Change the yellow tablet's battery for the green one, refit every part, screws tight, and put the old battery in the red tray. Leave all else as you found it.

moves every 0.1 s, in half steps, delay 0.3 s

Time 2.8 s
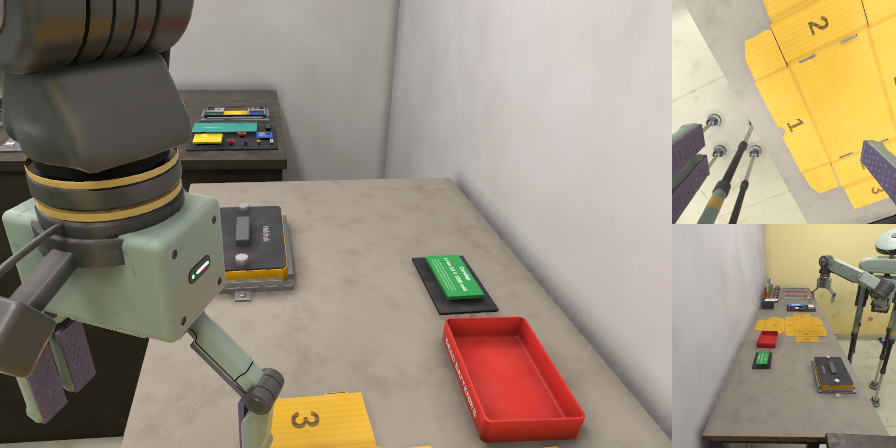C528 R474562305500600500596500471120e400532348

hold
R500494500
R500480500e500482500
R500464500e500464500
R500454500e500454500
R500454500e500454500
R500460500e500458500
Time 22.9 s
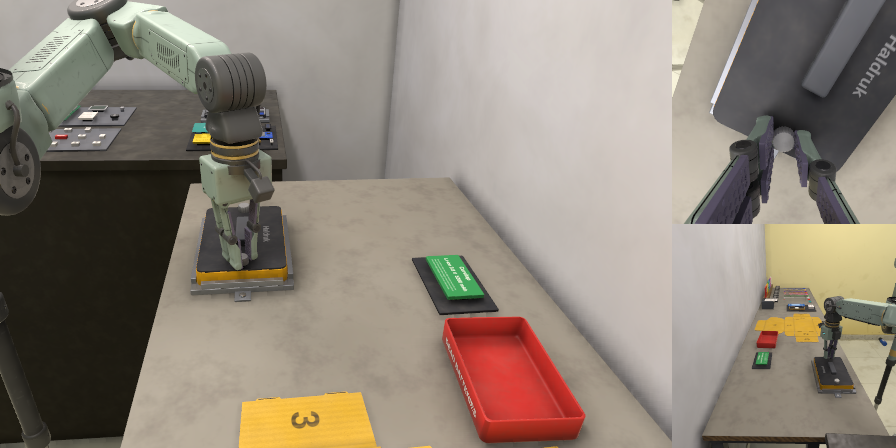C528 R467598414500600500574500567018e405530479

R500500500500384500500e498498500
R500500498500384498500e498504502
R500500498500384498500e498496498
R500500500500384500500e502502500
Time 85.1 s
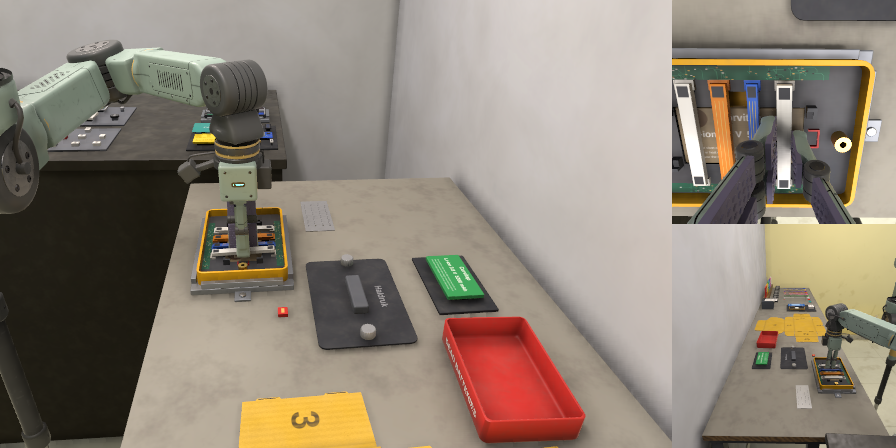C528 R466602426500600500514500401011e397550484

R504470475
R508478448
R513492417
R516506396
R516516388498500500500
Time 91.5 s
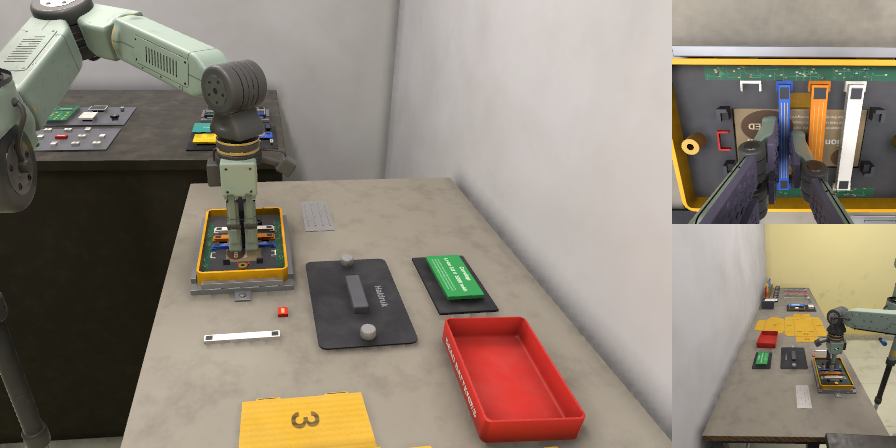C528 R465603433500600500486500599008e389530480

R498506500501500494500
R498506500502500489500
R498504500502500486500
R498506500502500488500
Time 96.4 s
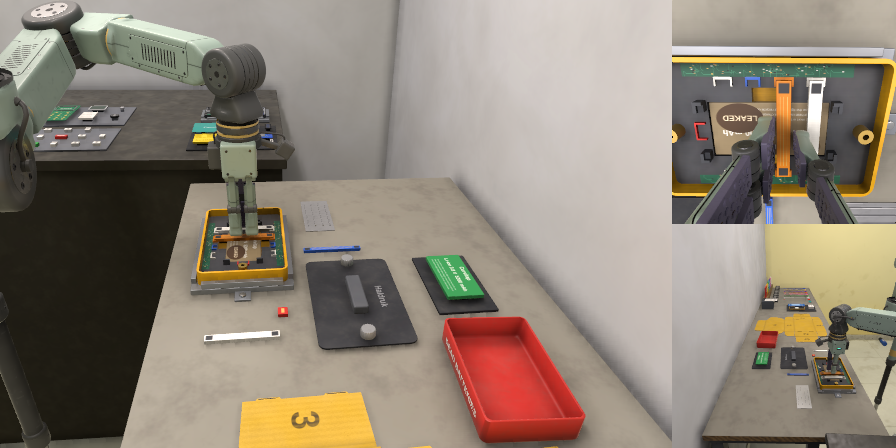C528 R464600439500600500486500599016e383535481

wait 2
R500506500
R500512500
R500514498
R500514500
R502514500
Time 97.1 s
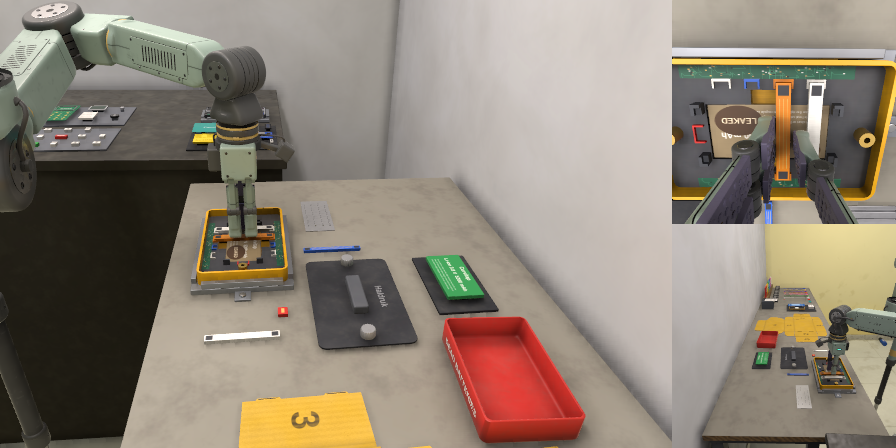C528 R464600439500600500486500599016e383535481

R502512500
R500508500
R500508500500500500492
R500508500500500500492
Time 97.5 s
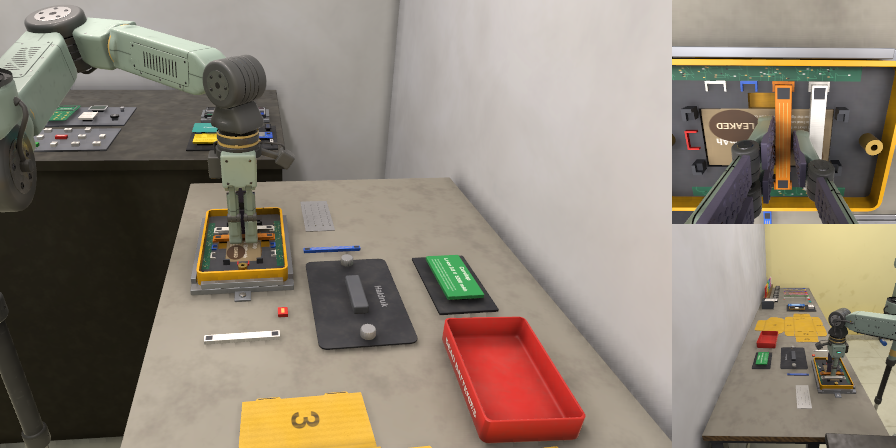C528 R464603439500600500486500599016e384537481

R500508500500500500492
R500508500500500500493
R500508500500500500494
R500508500500500500494
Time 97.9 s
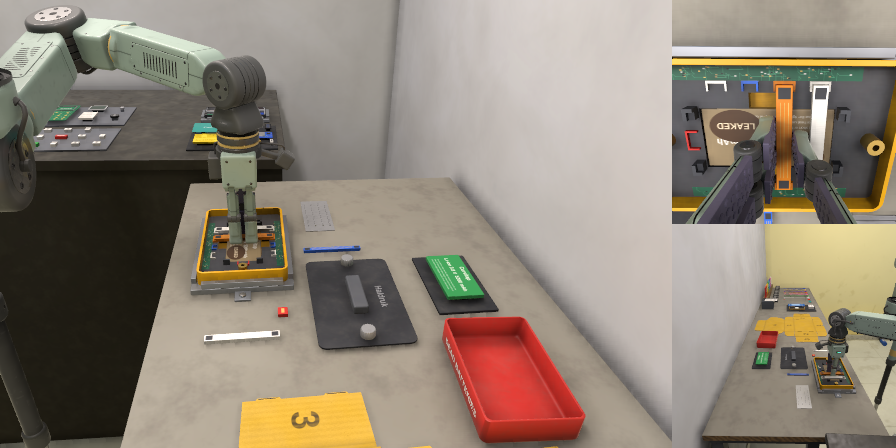C528 R464603439500600500486500599013e384537481

hold
hold
hold
R500508500501500496500
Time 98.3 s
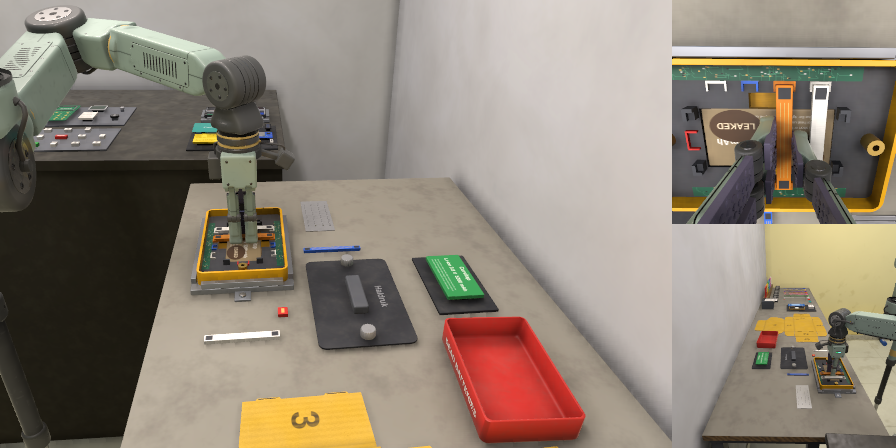C528 R464603439500600500486500599012e384537481

R498506500501500492500
R498506500502500488500
R498504500502500486500
R498506500502500488500
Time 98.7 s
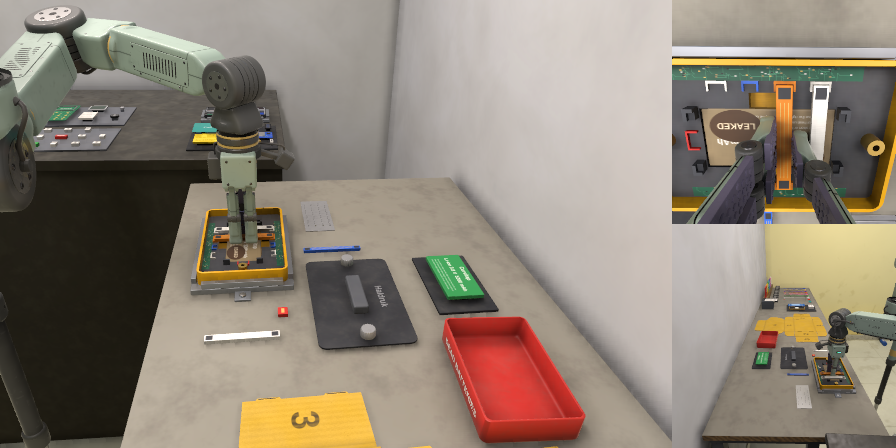C528 R464603439501600500486500599012e384537481

hold
R500504500499500506500
R502500502499500516500
R502496502
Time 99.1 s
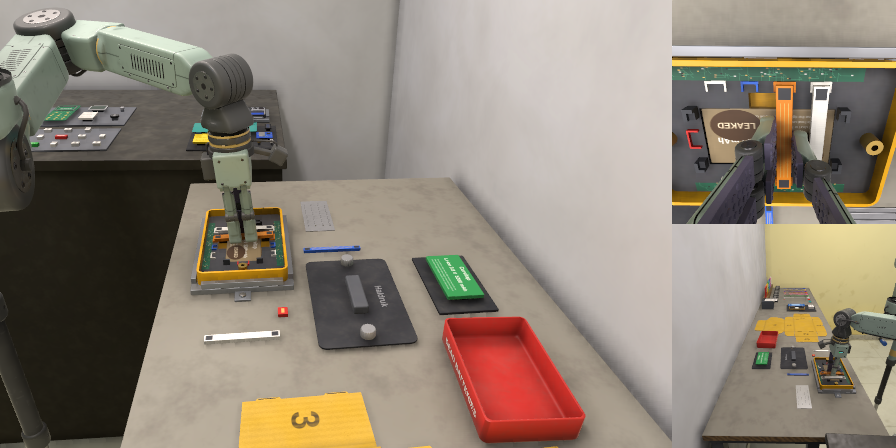C528 R463603439508600501486500599012e379538481

R502494500501500504500
R500494500
hold
hold
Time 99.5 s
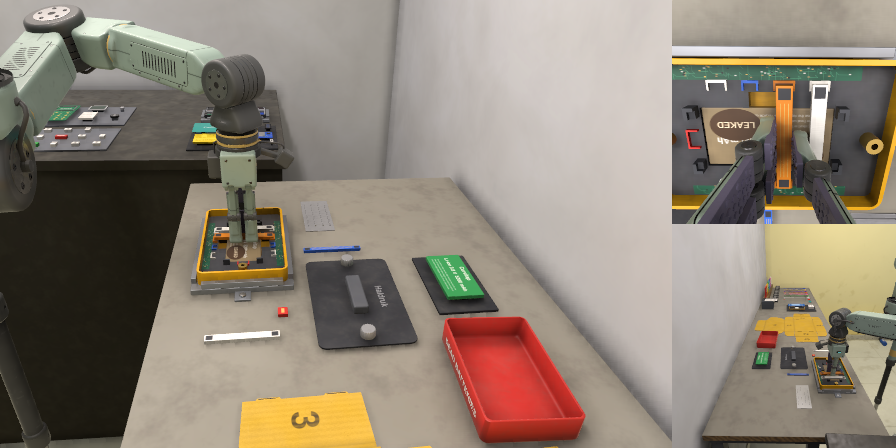C528 R464603439500600500486500599012e383536481

hold
R500486500
R504472501
R526466508
R551468514
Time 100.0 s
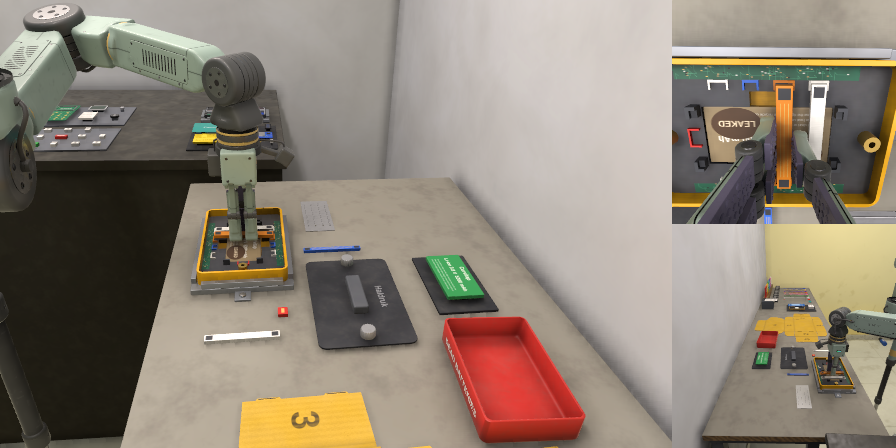C528 R464602439500600500485500599012e384536481

R581480523
R602496530
R611512535500500500500
R606524531
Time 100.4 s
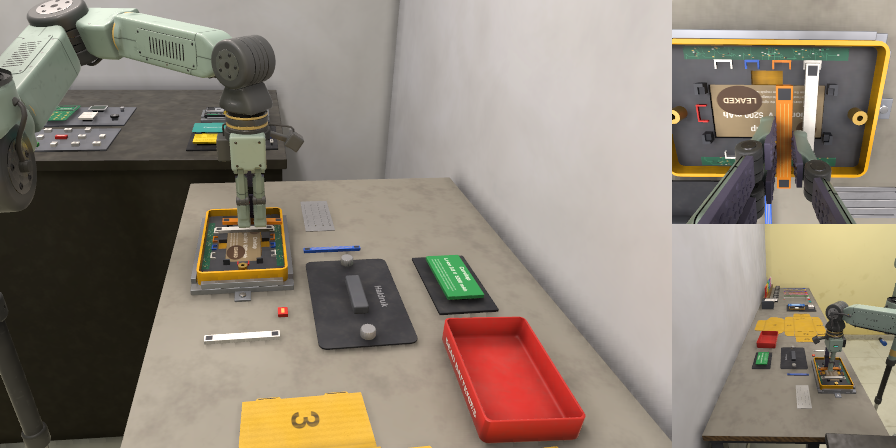C528 R469595441500600500485500599012e388533481

R587536526
R560544519
R528544510
R509542503
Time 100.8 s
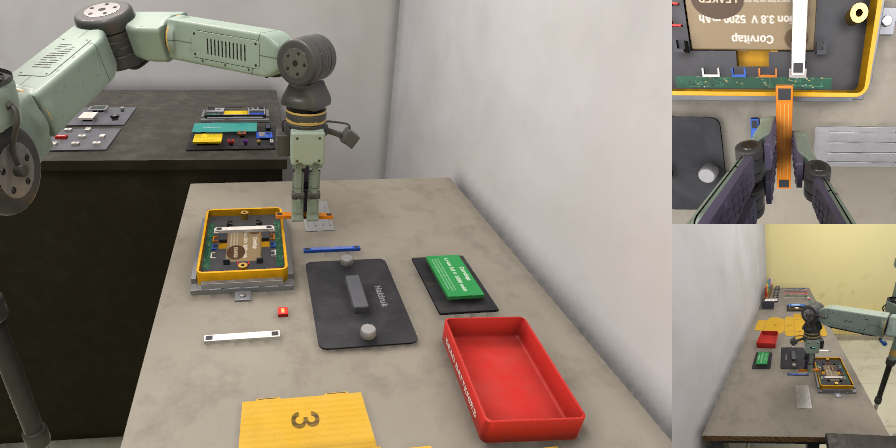C528 R491597448499600499485501599012e408535480

R500530500
R500516500
R500506500
R500504500500500500510
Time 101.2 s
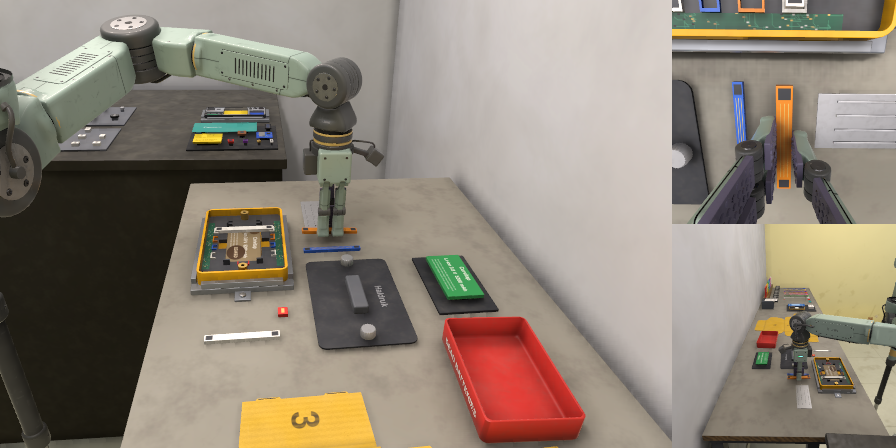C528 R500606450500600500485500599012e414539480

R498502500500500500509
hold
R500500498
hold
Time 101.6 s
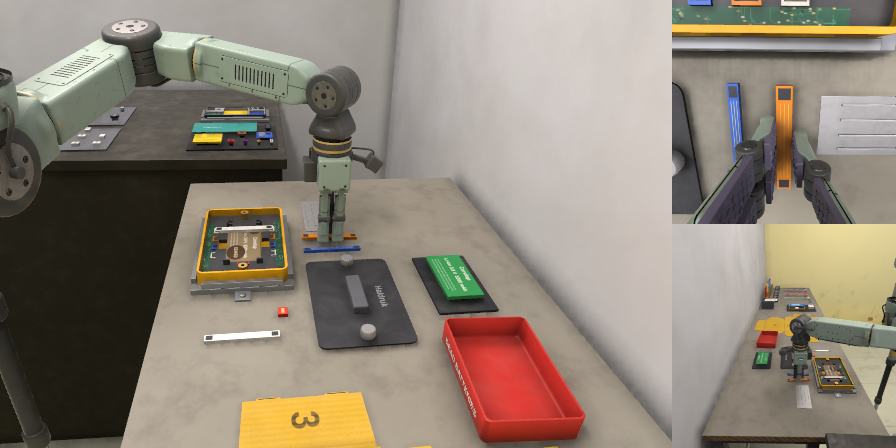C528 R500608450500600500485500599013e414540480

hold
hold
R500486500500500500494
R494468499
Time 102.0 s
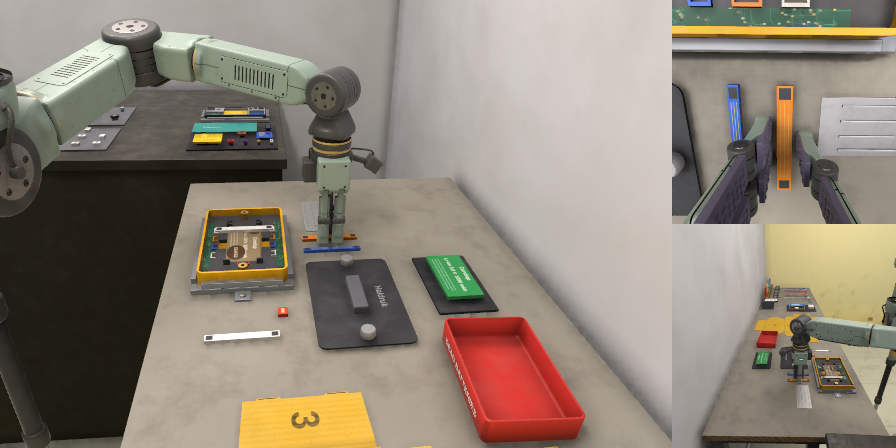C528 R499608450500600500485500599021e414540480

R467454497
R432448495
R401456492e410480509
R387470488
R385486488
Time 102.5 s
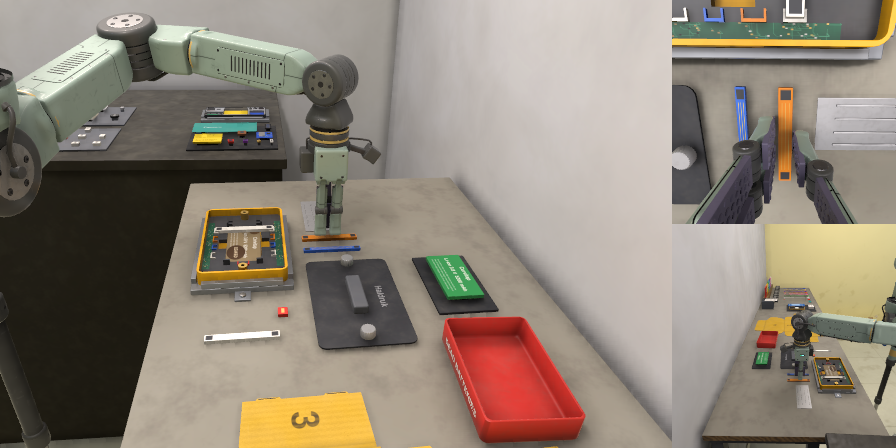C528 R497602449500600500486500599015e412537480

R393498489
R422514492
R457526497
R484526499
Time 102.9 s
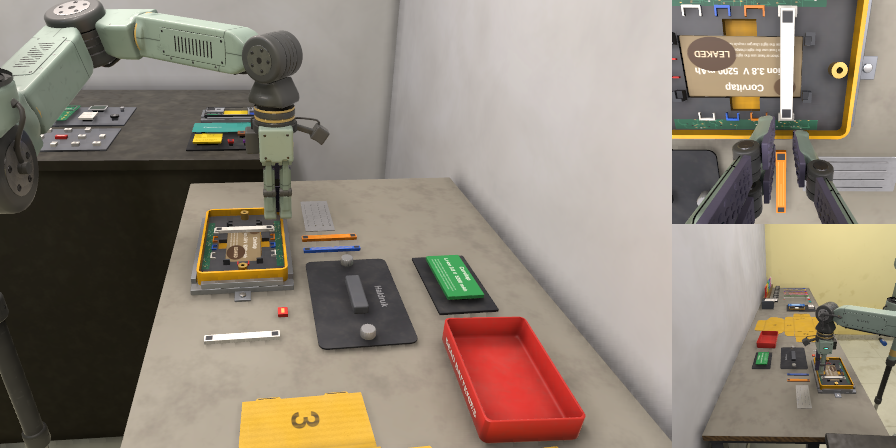C528 R474595447501600501486500599015e390534481

R496516499
hold
R500502500
hold
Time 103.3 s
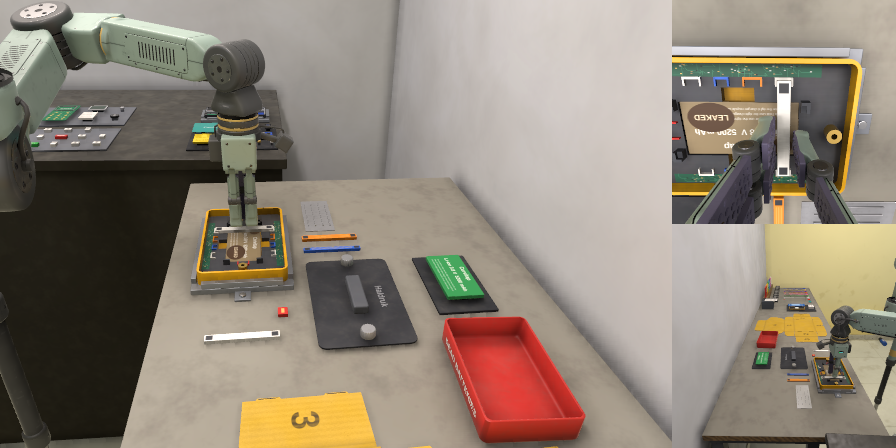C528 R463599446500600500485500599015e379536480

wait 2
R500506500
R500512500
R500514500
R500512500
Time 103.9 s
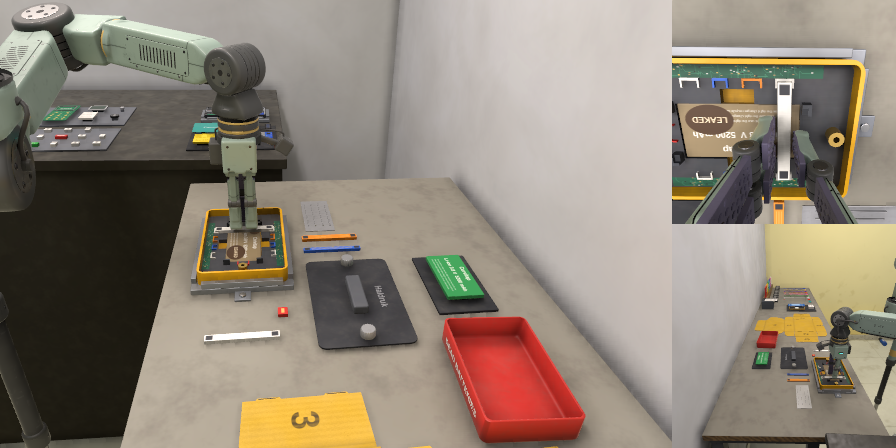C528 R463600446500600500485500599015e379536481

R500512500
R500512500
R500510500
R500510500500500500485
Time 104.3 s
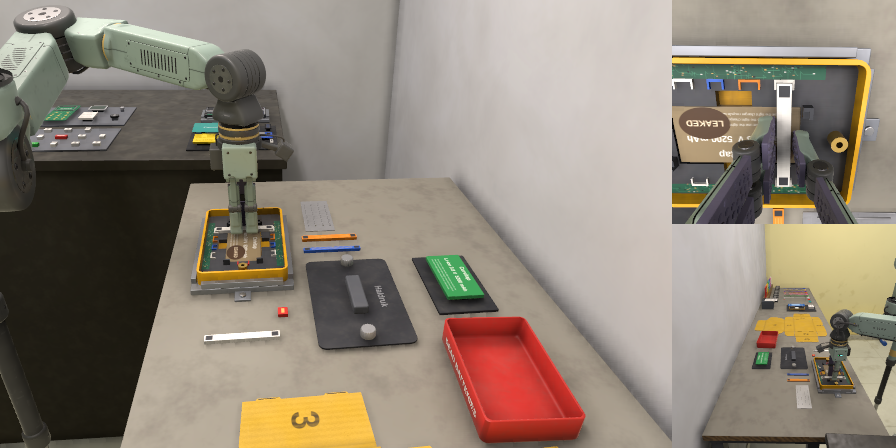C528 R463603446500600500485500599015e379537481

hold
hold
hold
R500508500498500500500
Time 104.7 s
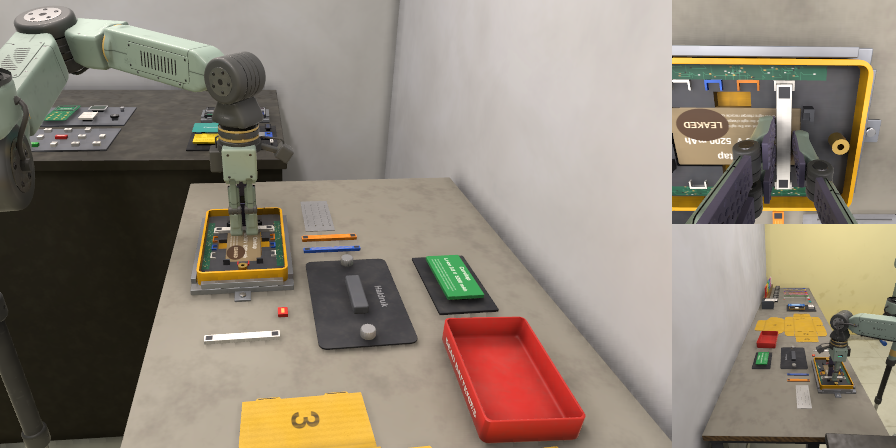C528 R463603446500600501485499599013e380537481

hold
hold
hold
hold
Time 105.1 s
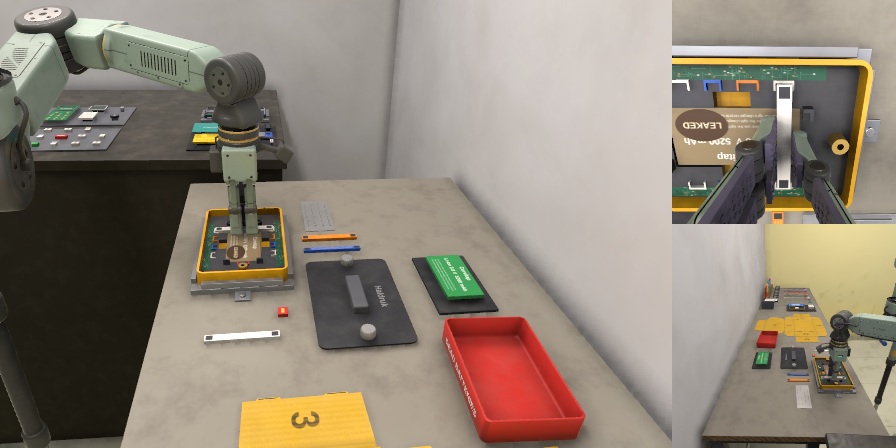C528 R463603446500600501486499599011e380537481

R498508500499500496500
R498506498501500492500
R498506498500500488500
R498504498500500486500
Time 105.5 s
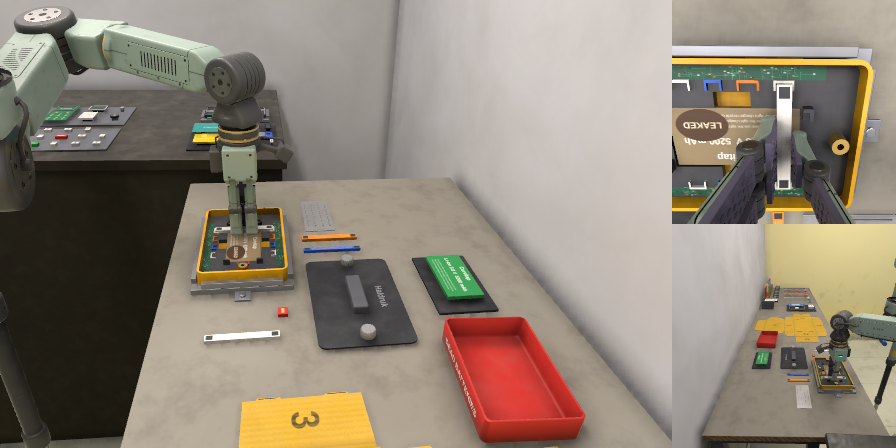C528 R463603446500600501486499599011e380537481

R498506500502500488500
hold
R500504500499500506500
R502500500496500515500
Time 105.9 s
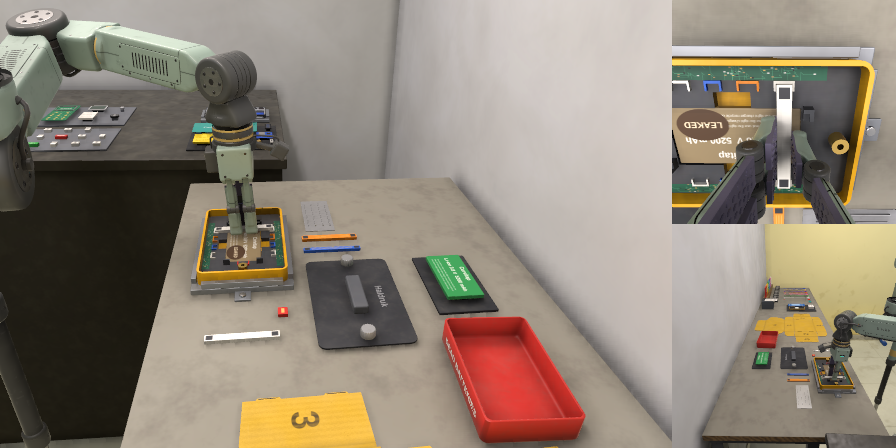C528 R462603446506600501486500599011e375538481

R502496500498500512500
R502494500
R500496500
hold
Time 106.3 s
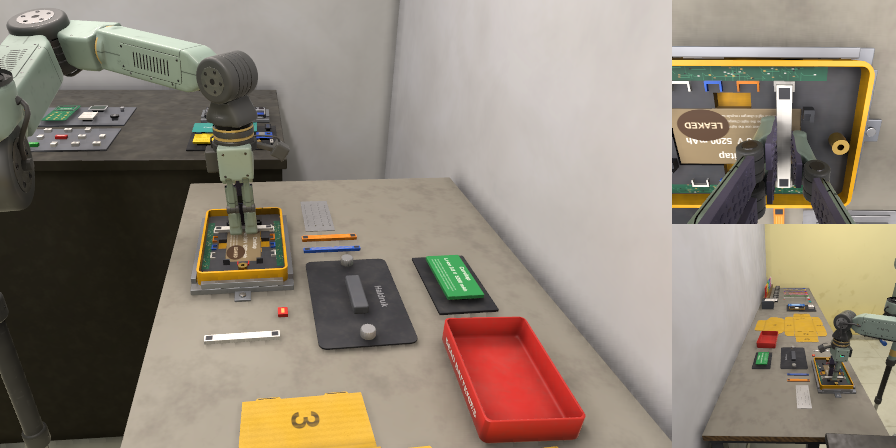C528 R463603446503600500486500599011e378538481

hold
hold
R500484500
R501468506
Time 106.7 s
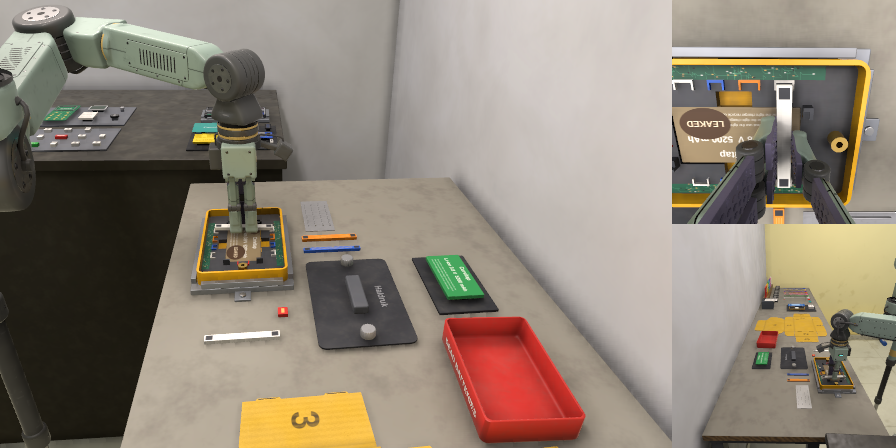C528 R463602446500600500486500599011e379537481

R501466530
R500474561
R499492593
R500514613
R501534615
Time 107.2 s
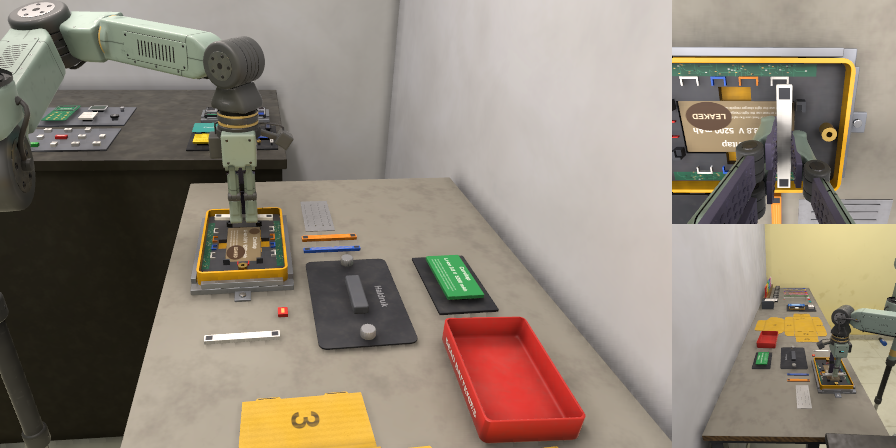C528 R463597449500600500486500599011e378535480

R498544602
R499546571
R500540538
R500528514
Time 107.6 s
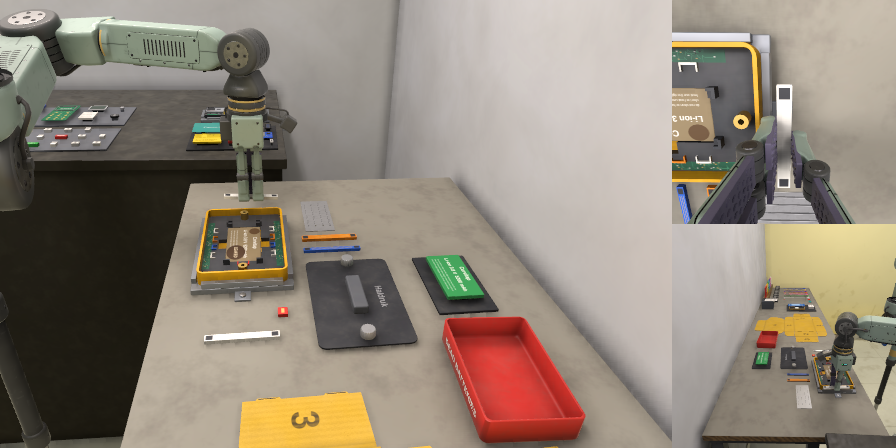C528 R463599471500600499486501599011e373539480

R501516504
R500508500
R500504498500500500510
hold
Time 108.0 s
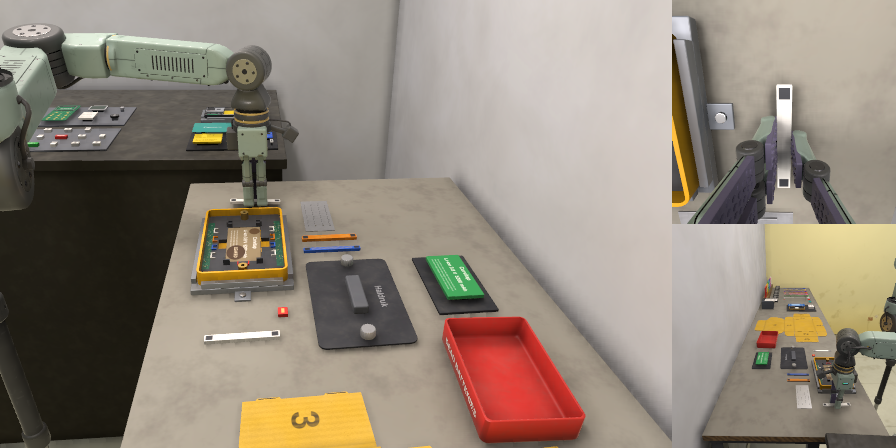C528 R463607481500600500486500599011e372544481

R500502500
hold
hold
hold
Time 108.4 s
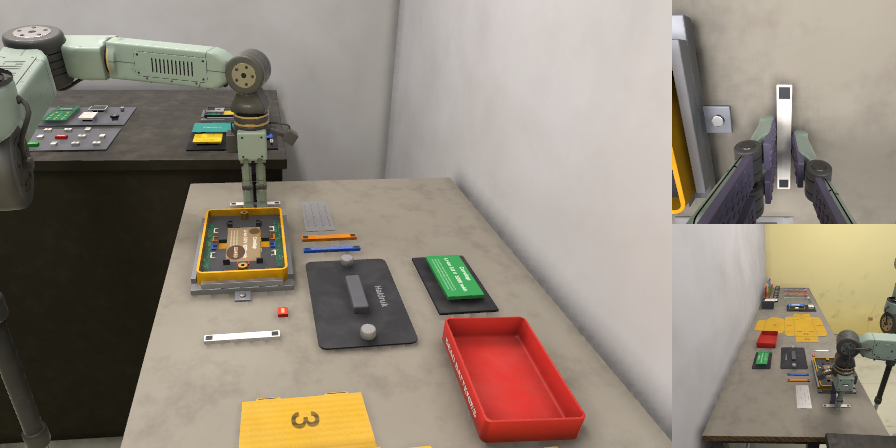C528 R462608481500600500486500599015e372544481

R502486500
R502470498500502500536
R500456490500508500500
R501450480500520498500
R503460455499544492500
